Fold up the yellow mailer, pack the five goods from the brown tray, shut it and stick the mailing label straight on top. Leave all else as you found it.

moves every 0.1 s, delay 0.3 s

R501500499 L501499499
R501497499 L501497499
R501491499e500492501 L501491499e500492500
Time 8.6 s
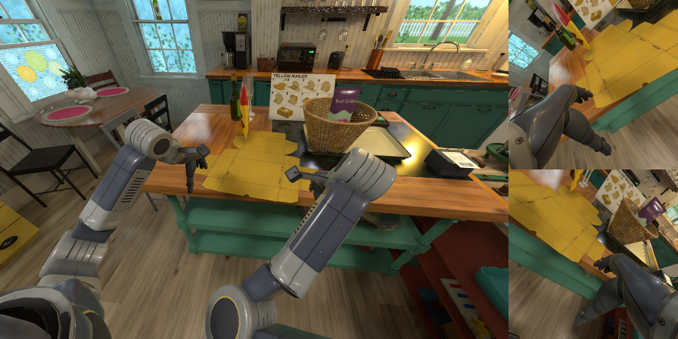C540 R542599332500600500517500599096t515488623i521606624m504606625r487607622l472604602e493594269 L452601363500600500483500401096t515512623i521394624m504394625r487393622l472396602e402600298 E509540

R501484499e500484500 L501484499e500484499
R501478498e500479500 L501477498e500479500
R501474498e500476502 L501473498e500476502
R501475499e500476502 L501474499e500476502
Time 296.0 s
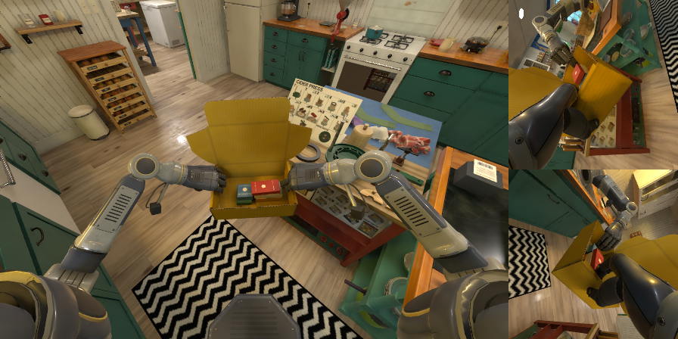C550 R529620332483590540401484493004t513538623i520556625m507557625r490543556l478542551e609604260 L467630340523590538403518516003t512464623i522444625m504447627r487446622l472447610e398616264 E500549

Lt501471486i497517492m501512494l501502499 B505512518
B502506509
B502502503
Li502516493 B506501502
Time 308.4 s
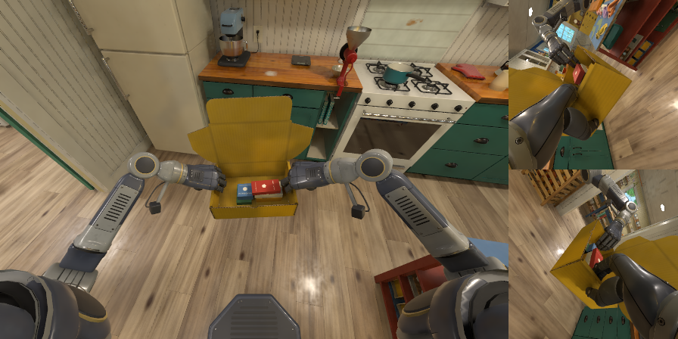C550 R528619333483590540401484494004t515537624i526555625m506556625r490543556l478542551e608603261 L467629340523590538403518516003t511463622i522444625m504446627r488446623l473446610e397614265 E500549

B532496490
B528496491
B525496492
B522497493
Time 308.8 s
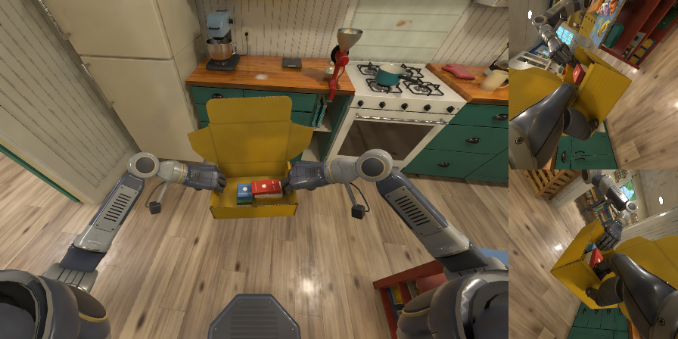C550 R528619333483590540401484494004t515537624i526555625m506556625r490543556l478542551e609603262 L467629340523590538403518516003t511463622i522444625m504446627r488446623l473446610e397614266 E500549

B518498494
Lt504471486m501516491r500502499l502501499 B514498495
Rt503527488 B510498496
B506499498
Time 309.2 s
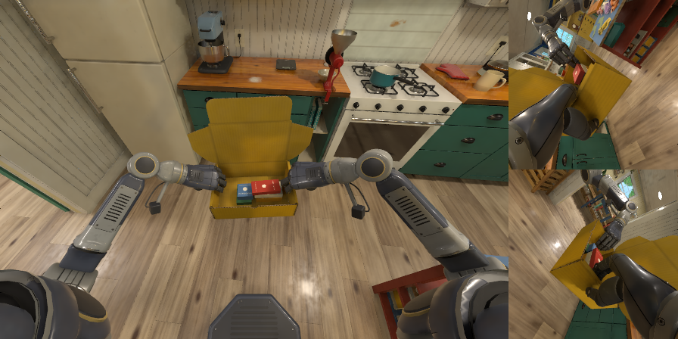C550 R528619333483590540401484494004t515537624i526555625m506556625r490543556l478542551e609603261 L467629340523590538403518516003t511463622i522444625m504446627r488446623l473446610e397614266 E500549

Lm504519488l501500500
B502500498
Rt504527488i493482491 B506501495
Lm501515491 B511502492
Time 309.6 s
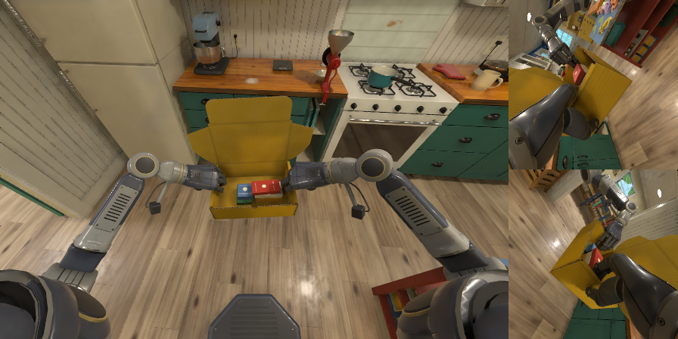C550 R528619333483590540401484494004t515537624i526555625m507556625r490543556l478542551e608603261 L467629340523590538403518516003t512464622i522445625m501447627r487447623l474446610e396614264 E500549

Lt502470485m500514492l499500500 B515503489
B519503486
Lm501516491 B523503483
B527504479
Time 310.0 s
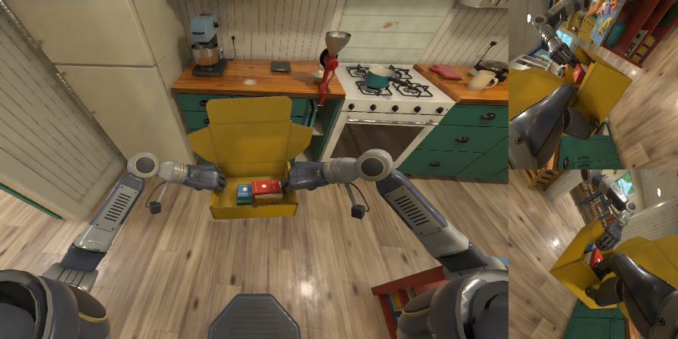C549 R528619333483590540401484494004t516537624i528555625m507556625r490543556l478542551e608603263 L467629341523589539403518516003t513463622i523445625m505447627r488446623l474445610e397614267 E500549

B530505476
Ll500501499 B534505474
B537505472
B541506469
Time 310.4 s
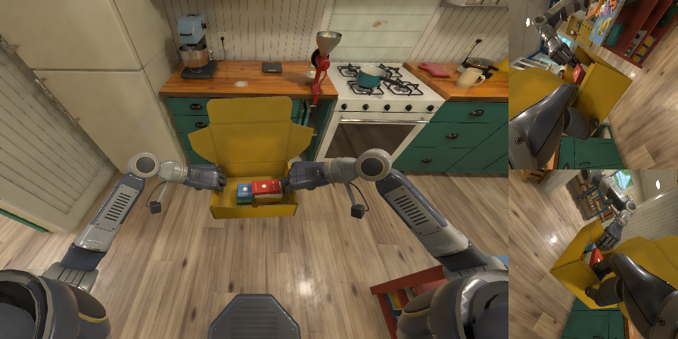C549 R528619333483590540401484494004t517537624i528554625m507556625r490543556l478542551e608603263 L467629340523589538403518516003t512463622i523444625m504447627r488446623l473445610e397614268 E500549

B544506466
Ri491481491m499488494 B547507464
Ll500499500 B549507462
B551507460
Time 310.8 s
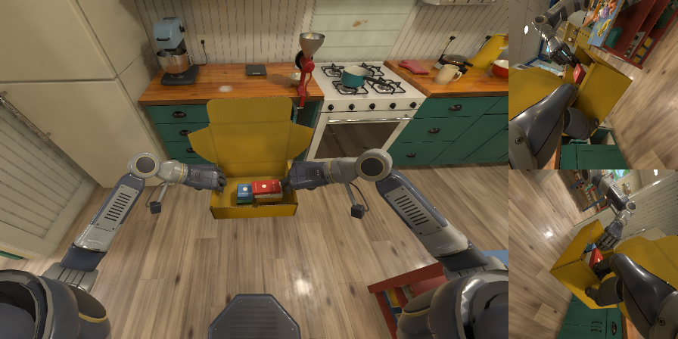C549 R529619333483590540401484494004t517537624i528554625m507556625r490543556l478542551e609603262 L467629340523589538403518516003t512463622i523444625m504447627r488446623l473445609e397614266 E500549

B554507458
Lt502471486m501515492r500501500l500501499 B556507457
B557507456
Lm500514493 B558508456
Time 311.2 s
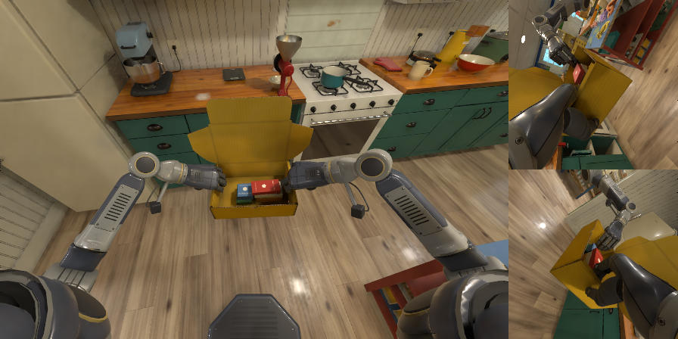C549 R529619333483590540401484494004t516537624i525555625m507556625r490543556l478542551e609603263 L467629340523589538403518516003t512463622i523444625m504447627r488446623l473444609e397614270 E500549

Lm496509496r500502500l500499500 B559508455
B560508454
Rt504527488i494480490 Lm498512494r500503499 B560508454
Lm499514492r501504499 B560507454
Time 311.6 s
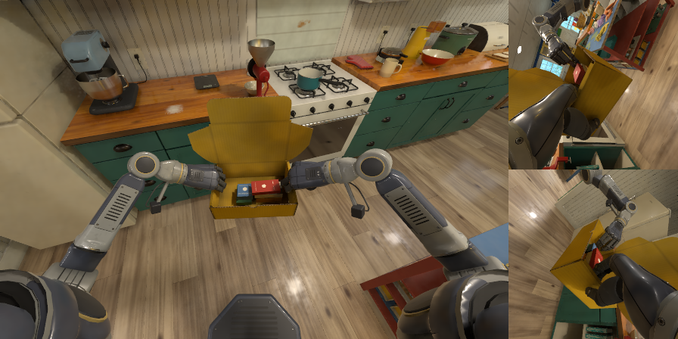C550 R528619333483590540401484494004t516537624i525555625m507556625r490543556l478542551e609603262 L467629340523590538403518516003t513464622i523445625m509446627r487446623l473445608e397614265 E500549

B560507454
Lt502471486m501516491 B559508454
Lm504519489 B558508455
Lm503517490 B557507456
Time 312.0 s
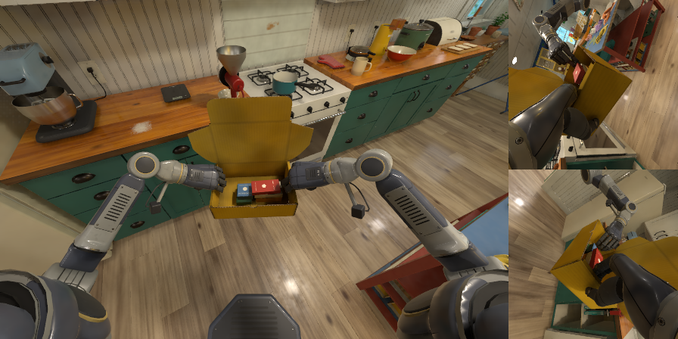C550 R529619333483590540401484494004t516537624i525555625m507556625r490543556l478542551e609603263 L467629340523589538403518516003t512463622i522444625m502446627r487446624l473444609e398614270 E500549

Lt501471486m498511494 B555507458
Lm500513493 B553507459
Lm501515492 B551507460
Lm500514493 B549507462
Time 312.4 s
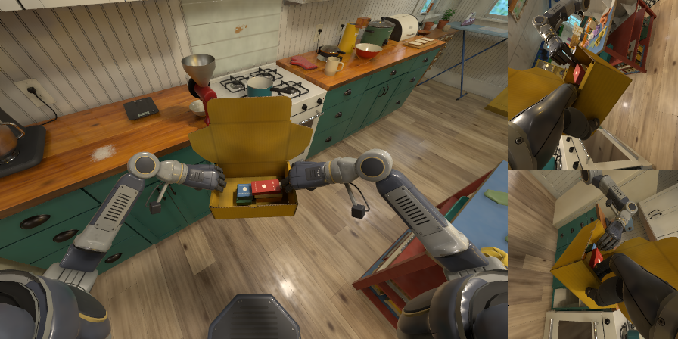C550 R529619333483590540401484494004t516537624i525555625m507556625r490543556l478542551e609603261 L467629340523589538403518516003t512463622i523445625m505447627r488447624l473444609e397614265 E500549

Lm498512494 B547507465
B544506467
B540506469
Lm500514493r500504498 B537505471
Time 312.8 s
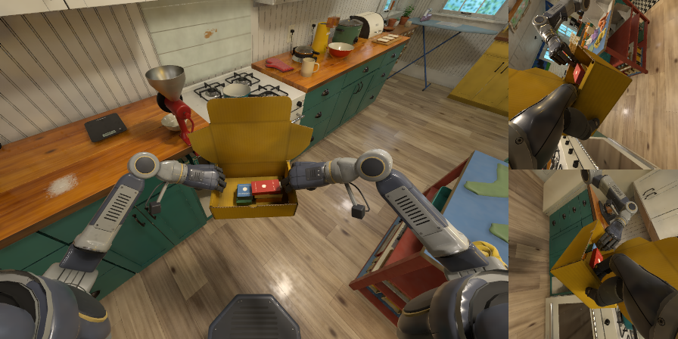C550 R529619333483590540401484494004t516537624i525555625m507556625r490543556l478542551e609603262 L467629340523590538403518516003t512463622i523444625m507446627r488447624l473444609e397614269 E500549

B534505474
Ri494479489 B530505477
Lm498512494 B526504479
B523503482
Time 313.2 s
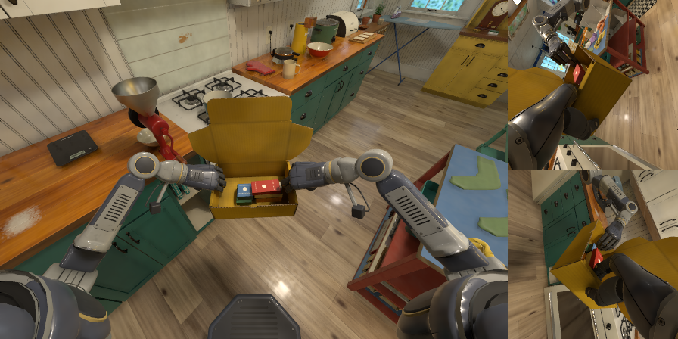C550 R529619333483590540401484494004t516537624i525555625m507556625r490543556l478542551e609603262 L467629340523590538403518516003t512463622i523444625m506446627r487447624l473444609e397614267 E500549

B519503486
Lm499513493 B514502489
B510502492
B506501496
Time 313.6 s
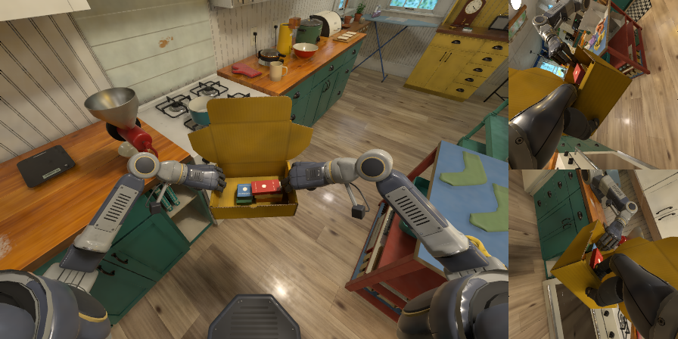C550 R529619332483590540401484494004t516537624i524555625m507556625r490543556l478542551e609603261 L467629340523590538403518516003t512463622i523444625m506446628r487447624l473444609e397614264 E500549

B502500498
B503500498
B508499495
B514498491
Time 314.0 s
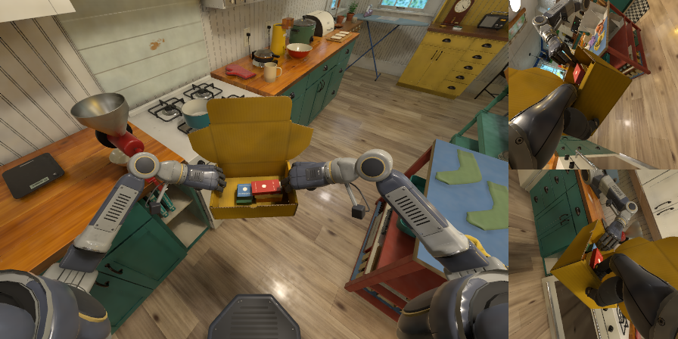C550 R529619332483590540401484494004t515537624i524555625m507556625r490543556l478542551e609603261 L467629340523590538403518516003t512463622i523444625m506446627r487447624l473444609e397614264 E500549

B519497487
B524497484
Lr501505498 B529496482
B534495479
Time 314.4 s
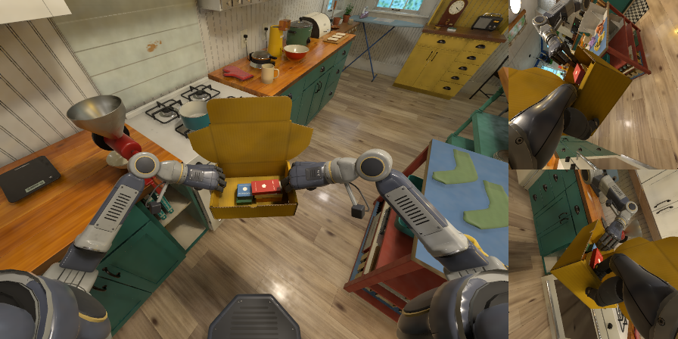C549 R529619333483590540401484494004t515537624i524555625m507556625r490543556l478542551e609603264 L467629341523589539403518516003t512463622i523444625m506446627r487447624l473444609e397614268 E500549

B537495476
B541494473
B545493471
B548493469
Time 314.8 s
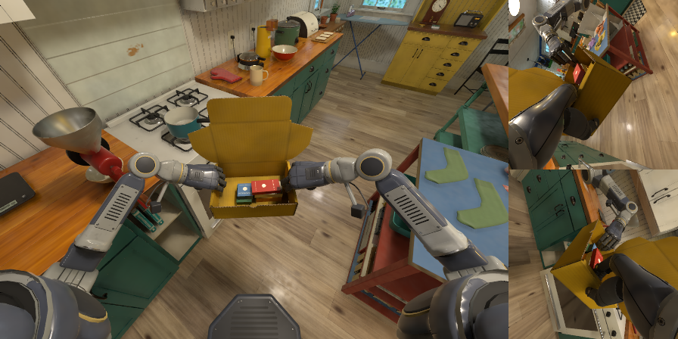C549 R529619333483590540401484494004t515537624i524555625m507556625r490543556l478542551e609603263 L467629341523589538403518516003t512463622i523444625m506446627r487447624l473444609e398614269 E500549

B550493467
B553492465
B555491464
B556491463
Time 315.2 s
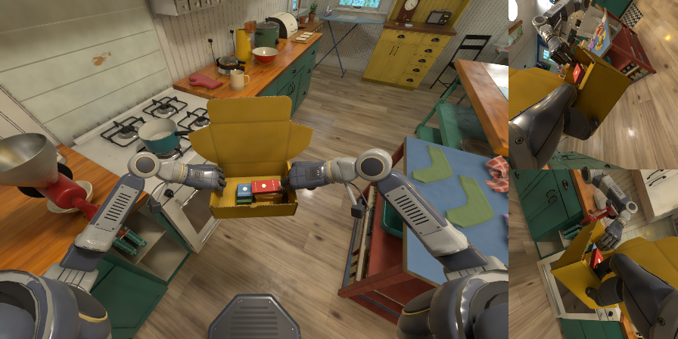C549 R529619333483590540401484494004t515537624i524555625m507556625r490543556l478542551e609603262 L467629340523589538403518516003t512463622i523444625m506446627r487447624l473444609e397614266 E500549

B557491462
B558491462
B559491462
B558491462
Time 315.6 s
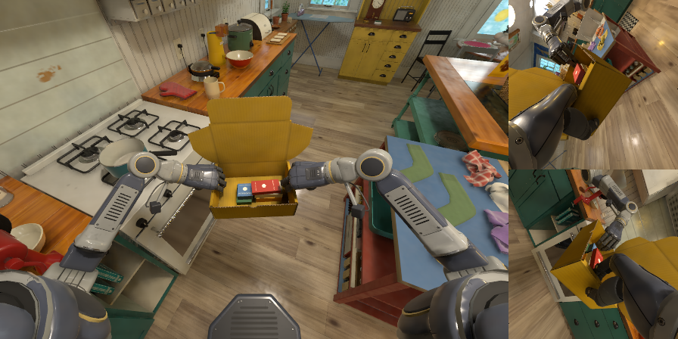C550 R529619333483590540401484494004t515537624i524555625m507556625r490543556l478542551e610603263 L467629340523590538403518516003t512463622i523444625m506446627r487447624l473444609e398614270 E500549

B557491463
B556491464
B554491465
B551492466
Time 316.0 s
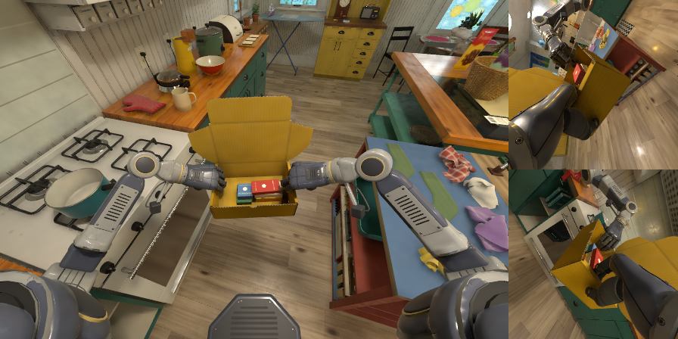C550 R529619333483590540401484494004t515537624i524555625m507556625r490543556l478542551e610603263 L467629340523590538403518516003t512463622i523444625m506446627r487447624l473444609e398614269 E500549

B549493468
B546493470
B543493472
B539494474
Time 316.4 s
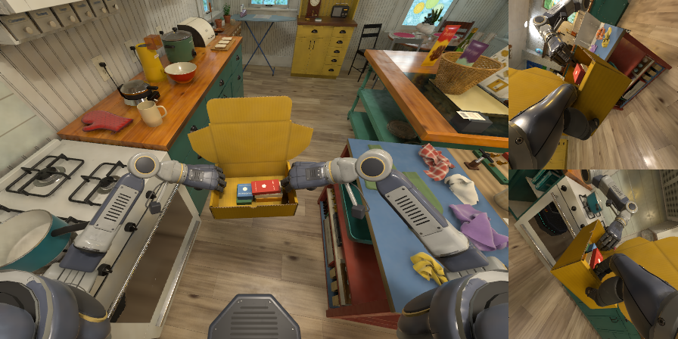C550 R528619333483590540401484494004t515537624i524555625m507556625r490543556l478542551e609602261 L467629340523590538403518516003t512463622i523444625m506446627r487447624l473444609e397614264 E500549

B535495477
B530496480
B526497483
B521497487
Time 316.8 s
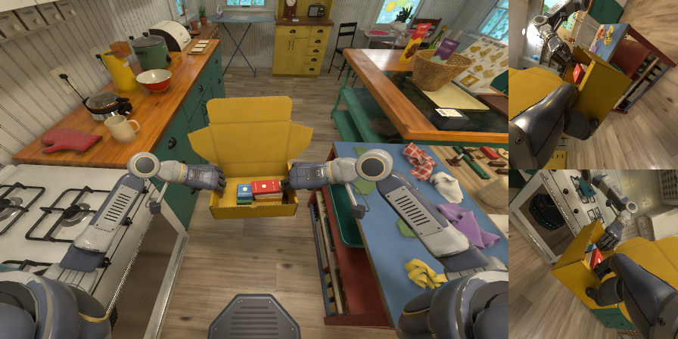C550 R528619332483590540401484494004t515537624i524555625m507556625r490543556l478542551e609603261 L467629340523590538403518516003t512463622i523444625m506446627r487447624l473444609e397614264 E500549

Lt501472487m499514493r501506498 B516498490
B511499493
B506499496
hold
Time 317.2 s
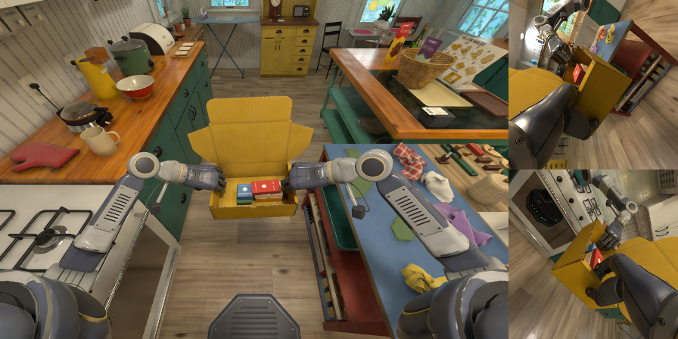C550 R529619332483590540401484494004t515537624i524555625m507556625r490543556l478542551e609603261 L467629340523590538403518516003t512463622i523444625m506446627r487447624l473444609e397614265 E500549

Lm500515492r501507497
hold
Li497519491m502516491
Lm504518489
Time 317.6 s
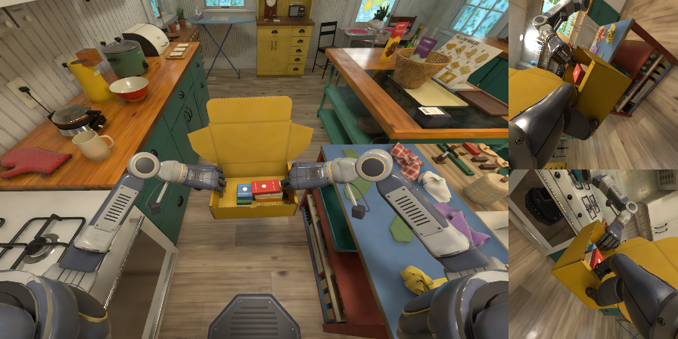C550 R528619332483590540401484494004t515537624i524555625m507556625r490543556l478542551e608603261 L467629340523590538403518516003t512464622i522445625m505447627r487447624l473444609e397614264 E500549

hold
Li495520489
Lm501514492
hold
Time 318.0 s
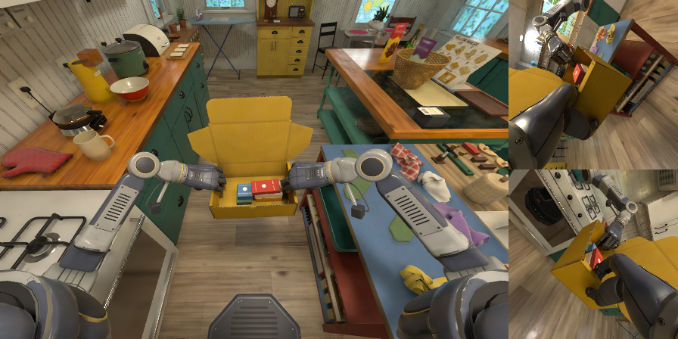C550 R528619333483590540401484494004t515537624i524555625m507556625r490543556l478542551e608603261 L467629340523590538403518516003t512464622i525445625m503447627r487448624l473444609e397614265 E500549

Lt500471486i497519491m500513493
R500499499500500500500 L500499499 B501500500
Li499517492m499512493 B504500500
Li502512495m499513493 B508500500
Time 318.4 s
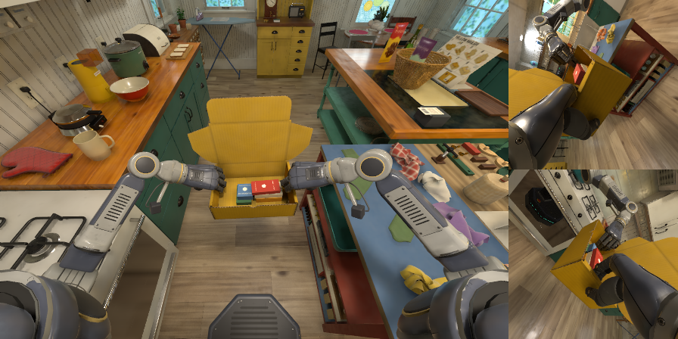C550 R528619333483590540401484494004t515537624i524555625m507556625r490543556l478542551e608603262 L467629340523589538403518516003t513464622i523445624m506447627r487448624l473444609e397614265 E500549

Li501514494 B511500499
Li496520490m500514492 B515500499
Lt500471486i499517492m502516491 B520500499
Li500516493m503517490 B524500499
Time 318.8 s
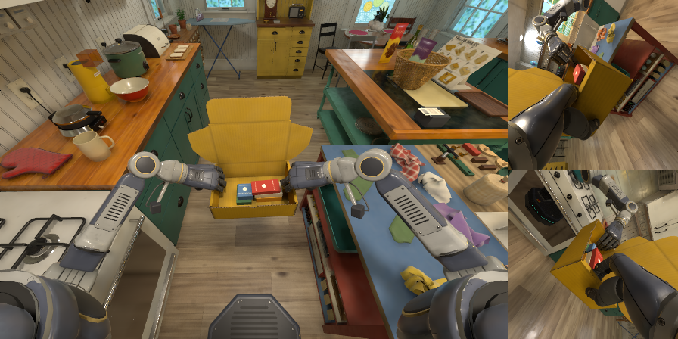C549 R528619333483590540401484494004t515537624i524555625m507556625r490543556l478542551e608603263 L467629340523589538403518516003t512464622i522445625m504447627r487448624l473444609e397614267 E500549

Lm504518489 B527500499
Li498518491m502516491 B530500499
Lm500513493 B533500499
B537500499
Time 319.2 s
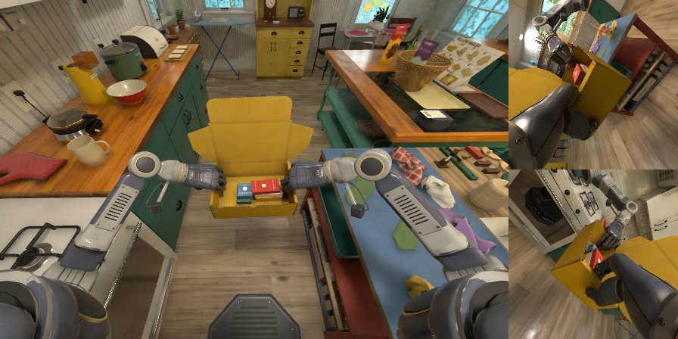C549 R528619333483590540401484494004t515537624i524555625m507556625r490543556l478542551e608603262 L467629340523590538403518516003t511464622i522445625m503447627r487448624l473444609e397614266 E500549

Li502513495 B540501498
Li503512495m503516490 B543501498
Lt502472487i502513495m504517490 B546500498
Li500516493 B548500498
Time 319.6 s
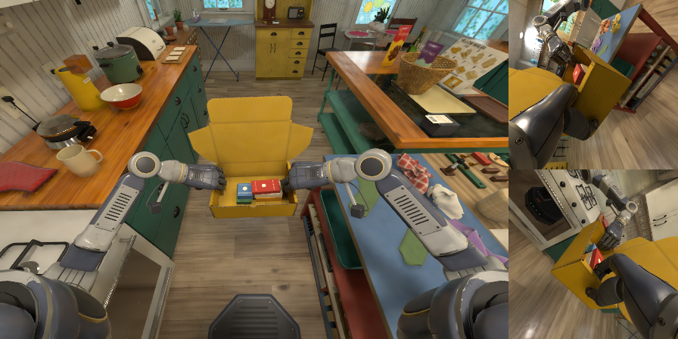C549 R528619333483590540401484494004t515537624i524555625m507556625r490543556l478542551e608603265 L467629340523590538403518516003t510464622i517445624m502447627r487448624l473444609e397614268 E500549

Lm502515492 B550500498
B553500498
Li502514494 B555500498
B556501498
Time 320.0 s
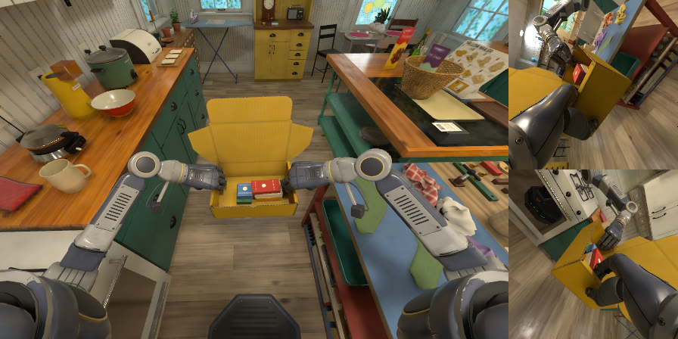C550 R528619333483590540401484494004t515537624i524555625m507556625r490543556l478542551e609603265 L467629340523590538403518516003t510464622i518445624m503447627r487448624l473444609e397614268 E500549

B557501497
Li500516493 B558500497
B559500498
B560500498
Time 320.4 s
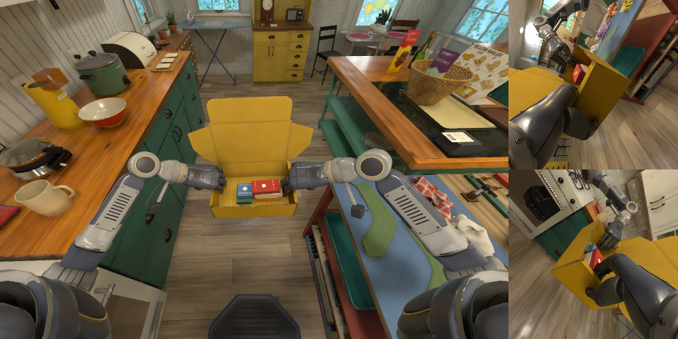C550 R528619333483590540401484494004t515537624i524555625m507556625r490543556l478542551e608603265 L467629340523590538403518516003t511464622i520445625m504447627r487448624l473444609e397614269 E500549

Li499517492 B560500497
B560500497
Lt501471486i498518491 B560500498
Li495520489m501514492 B560500498
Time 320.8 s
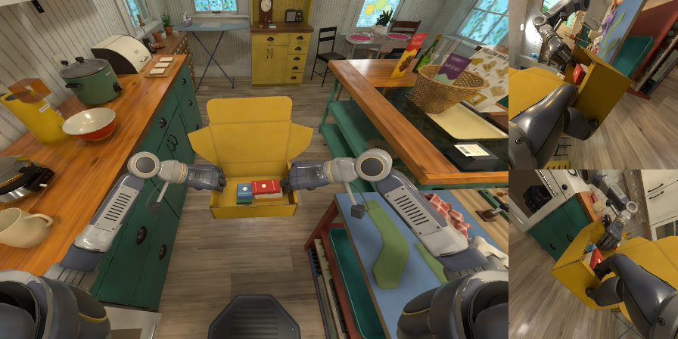C550 R528619333483590540401484494004t515537624i524555625m507556625r490543556l478542551e609603265 L467629340523590538403518516003t511464622i521445625m504447627r487448624l473444609e397614269 E500549

Li497519490 B559501497
Li503511495m500513493 B558501497
Li501512495m498510495 B557500498
B556500498
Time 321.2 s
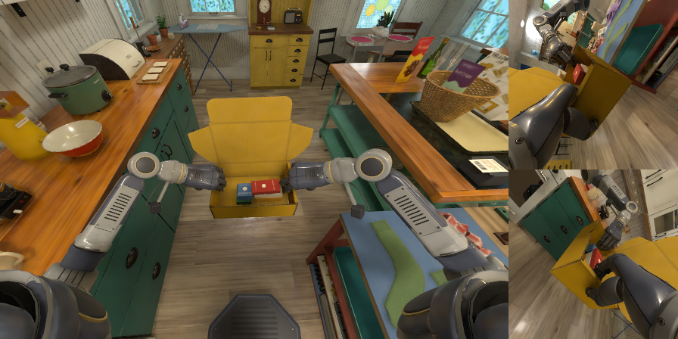C550 R528619333483590540401484494004t515537624i524555625m507556625r490543556l478542551e608603265 L467629340523590538403518516003t511465622i518446624m506447627r487448624l473444609e397614269 E500549

Li501515493m500514492 B554500498
Li501515494m500513493 B551500498
Li501515493m501515492 B549500498
Li499516493m504517490 B547501498
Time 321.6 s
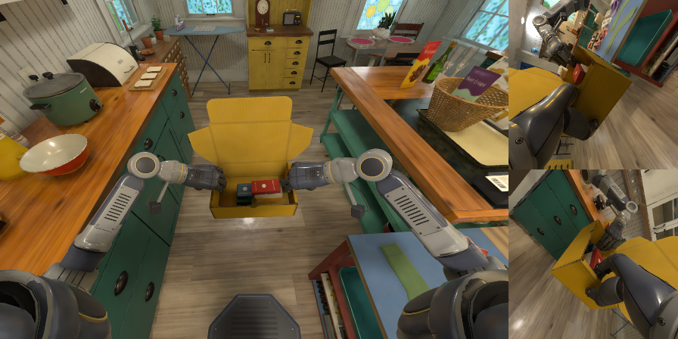C550 R528619333483590540401484494004t515537624i524555625m507556625r490543556l478542551e609603264 L467629340523590538403518516003t511464622i519445625m505447627r487448624l473444609e397614268 E500549

Rt503527488i495480489m499489494 Lm500513493 B544501498
Lm498511494 B541500498
Li502513494m500512493 B539500498
B536500499
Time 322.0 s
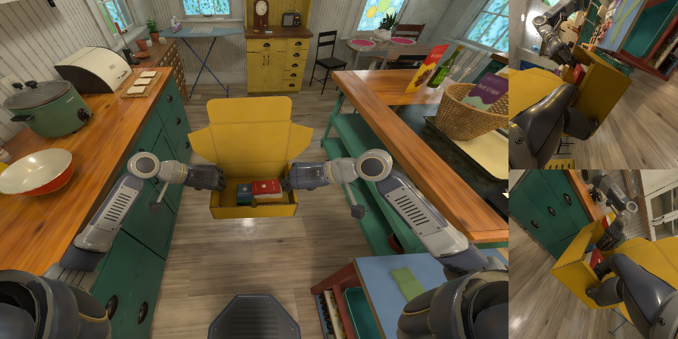C550 R528619333483590540401484494004t515537624i524555625m507556625r490543556l478542551e608603261 L467629340523590538403518516003t512464622i520445625m507447627r487448624l473444609e397614265 E500549

Lm500514492 B532500499
Li501515493m499512494 B528500499
Lm500513493 B525500499
Lt501471486i500516493m504517490 B522500499
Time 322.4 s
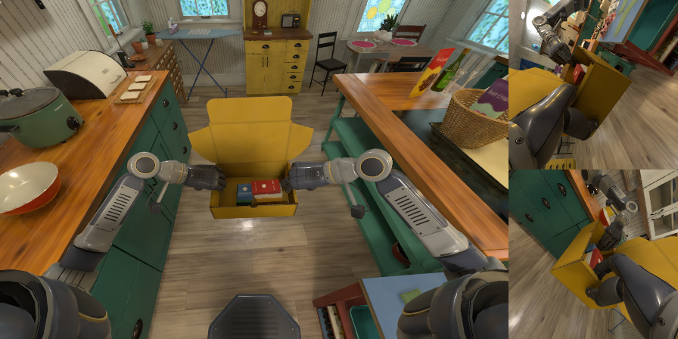C550 R528619333483590540401484494004t515537624i524555625m508556625r490543556l478542551e608603261 L467629340523590538403518516003t511464622i519445624m506447627r487448624l473444609e397614265 E500549

Li498517492m501514492 B518500499
B514500499
B510500500
Li503512495m504517490 B505500500
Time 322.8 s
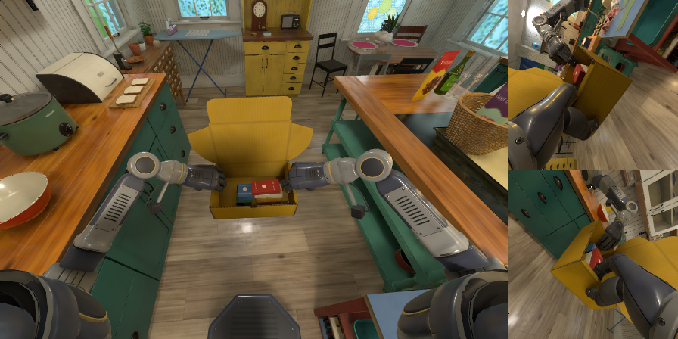C550 R528619333483590540401484494004t515537624i524555625m508556625r490543556l478542551e609603262 L467629340523590538403518516003t512464622i522445625m504447627r487448624l473444609e397614266 E500549

B502500499
B504501496
Lt501471486i500515493m501514492 B511501490
Li500516493m501513493 B518502483
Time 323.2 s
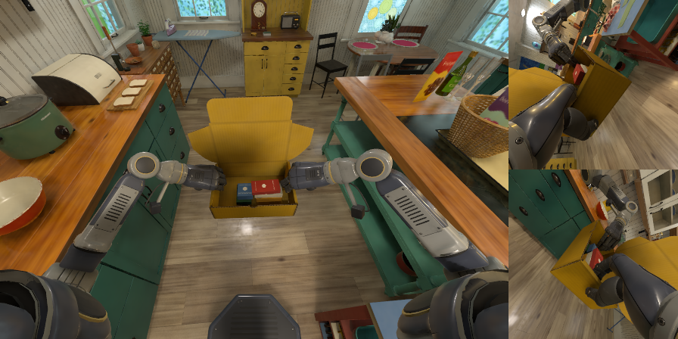C550 R528619332483590540401484494004t515537624i524555625m508556625r490543556l478542551e609603261 L467629340523590538403518516003t510464622i518445624m503447627r487448624l473444609e397614264 E500549

B525503477
Li501515494m501514493 B531503471
Li498516492m497510495 B537503466
B542503461
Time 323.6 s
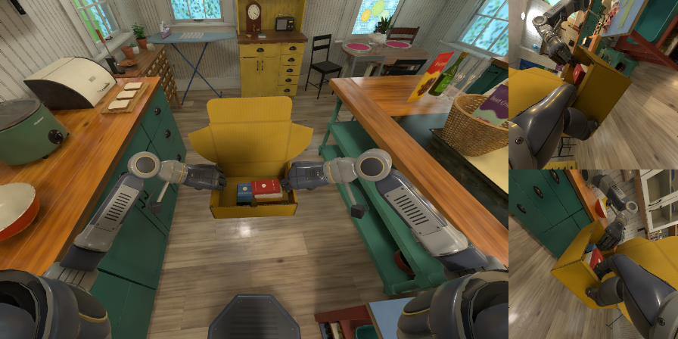C549 R528619334483590540401484494004t515537624i524555625m508556625r490543556l478542551e609603264 L467629341523589539403518516003t511464622i520445624m506447627r487448624l473444609e397614270 E500549

Li500516493m500513493 B546504456
Lt501471486i503512495m502515492 B550504453
B553504450
Li499516493 B555504448
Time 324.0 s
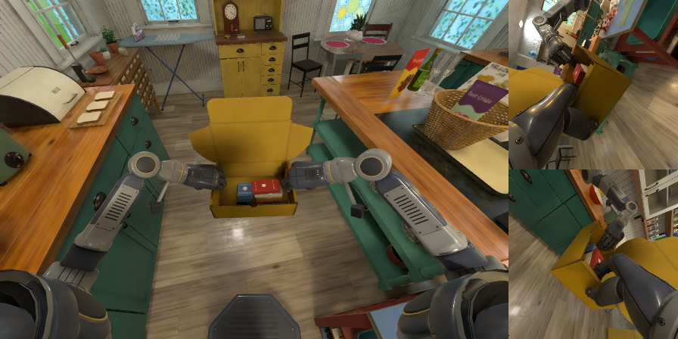C549 R528619333483590540401484494004t515537624i524555625m508556625r490543556l478542551e609603263 L467629341523589538403518516003t510464622i516445624m503447627r487448624l473444609e398614270 E500549

Lm504517490 B556504447
B557504447
Li502514495m503516491 B556504447
Rt504527488i495481490 Li502513494m500513493 B554504449
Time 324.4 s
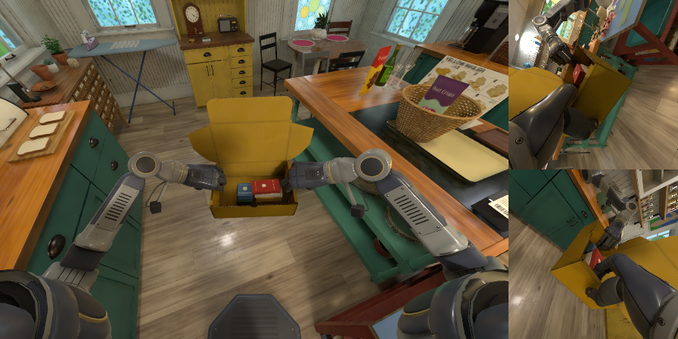C550 R529619333483590540401484494004t515537624i524555625m508556625r490543556l478542551e609603262 L467629340523590538403518516003t510464622i519445624m501447627r487448624l473444609e397614266 E500549

Li502514494m499512494 B552504451
B549504454
Li500515493m501514492 B545503458
B540503462
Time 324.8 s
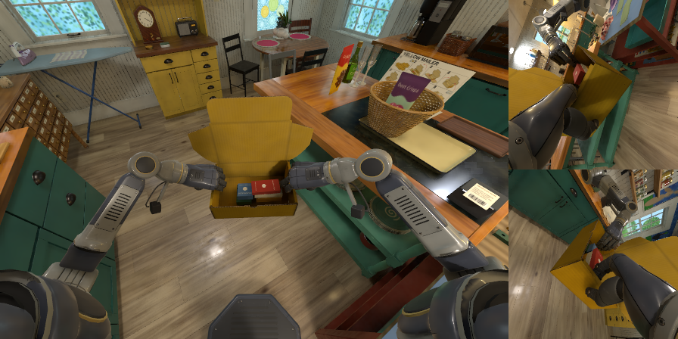C550 R528619333483590540401484494004t516537624i525555625m508556625r490543556l478542551e609603262 L467629340523590538403518516003t510464622i519445625m504447627r487448624l473444609e398614269 E500549

Lm502515491 B534503467
Li502514494m504517490 B528503473
Lt501472487m502515492 B522502479
Lt501471487m498510495 B515502486
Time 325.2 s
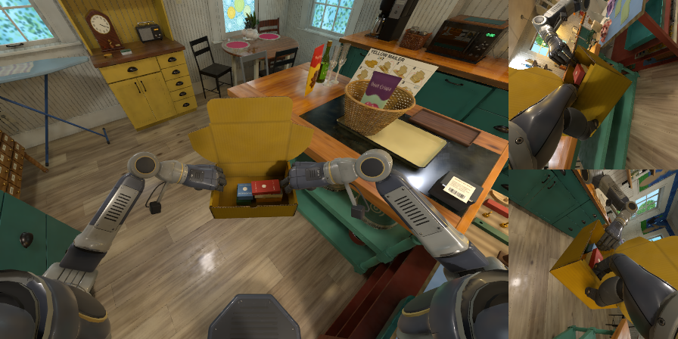C550 R528619332483590540401484494004t516536624i526555625m508556625r490543556l478542551e609603261 L467629339523590538403518516003t509464622i518445624m501447627r487448624l473444609e397614267 E500549

Li499516493 B508501492
B504500495
Lt501471486i498516492m499512494 B505499491
Lm500513493 B510499480
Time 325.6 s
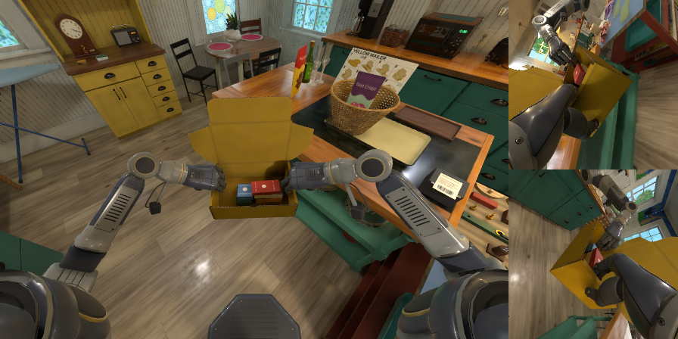C550 R528619332483590540401484494004t516536624i526555625m508556625r490543556l478542551e608603260 L467629339523590538403518516003t511464622i522445625m507447627r487448624l473444609e397614264 E500549

B517498468
Lt501471486i500515493m501514492 B523497457
B527496448
B531495440
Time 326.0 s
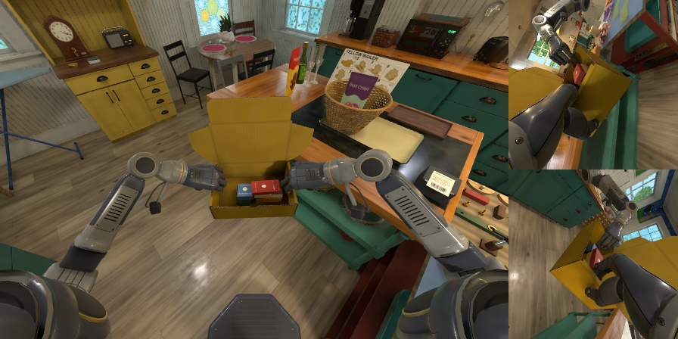C549 R528619333483590540401484494004t516536624i526555625m508556625r490543556l478542551e609603263 L467629340523589539403518516003t510464622i520445624m504447627r487448624l473444609e397614267 E500549

Lm504517490 B534494434
B536493429
B538493426
Rt504528488m498490495 Lm501514492 B539493425
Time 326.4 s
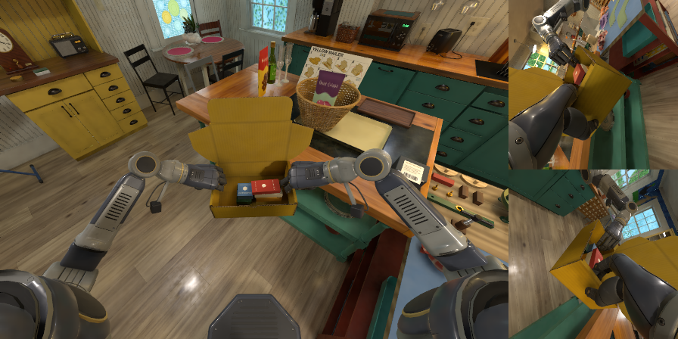C550 R529619333483590540401484494004t516536624i526555625m508556625r490543556l478542551e609603262 L467629340523590538403518516003t510464622i519445624m501447627r487448624l473444609e397614265 E500549

Lm501513493 B538493425
Lm502514492 B537493427
Lm503516491 B535494432
Lm498511494 B532495438
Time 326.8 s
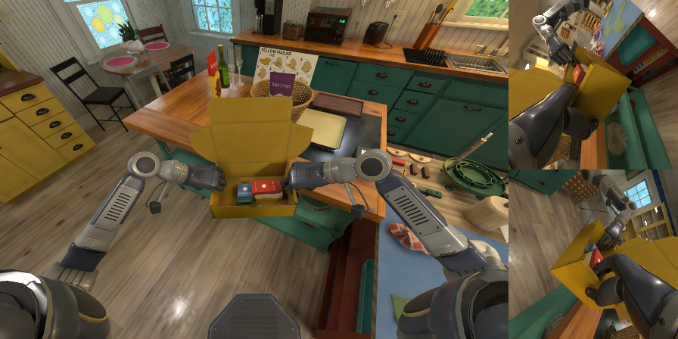C550 R528619333483590540401484494004t516536624i526555625m508556625r490543556l478542551e610603260 L467629340523590538403518516003t510464622i519445624m502447627r487448624l473444609e399614270 E500549

Lm497509496 B528495445
Lm499512494 B523496454
Lm501514492 B518497464
B513498475
